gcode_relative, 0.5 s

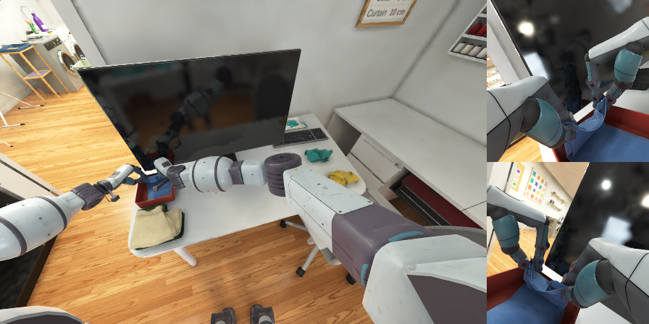R 687 386 374, 29 39 -87, 77 45 45, 0, tips 21 50 154, 31 64 155, 7 57 152. L 671 483 373, 42 -27 -87, -87 15 -47, 0, tips 22 -46 154, 32 -63 155, 9 -59 154. Base. Head -5 48. Camera 104 -7 1073, 67 -6 -74, -9 -100 0

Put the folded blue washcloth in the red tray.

T1 G91 G1 X-23.8 Y-4.7 Z-15.3 A-1.3 B6.3 C-0.1 S0.5
T2 G91 G1 X-23.4 Y-3.8 Z-15.0 A-1.1 B6.4 C0.1 S0.0
